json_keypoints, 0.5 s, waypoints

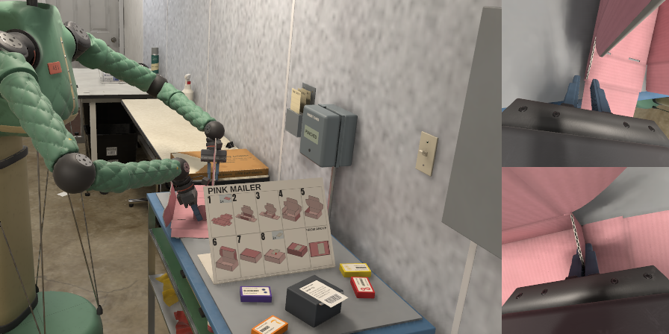R 717 -50 26, 40 9 -91, 22 -97 0, 3. L 699 260 73, 10 -46 -88, -98 -22 0, 20. Base. Camera 1150 -1908 893, -12 94 -33, 99 15 6
{"right": {"points": [668.4, -61.1, 135.0, 714.3, -39.3, 25.7, 719.4, -61.2, 25.8]}, "left": {"points": [686.4, 315.4, 178.6, 678.9, 255.5, 72.9, 718.4, 264.2, 72.9]}, "base": [0.0, 0.0, 0.000]}

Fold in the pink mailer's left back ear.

{"right": {"points": [668.8, -61.2, 128.1, 714.7, -40.4, 18.7, 719.1, -59.9, 18.7]}, "left": {"points": [633.7, 275.3, 152.7, 647.2, 222.9, 43.7, 685.6, 233.2, 51.0]}, "base": [-0.1, 0.1, 0.000]}
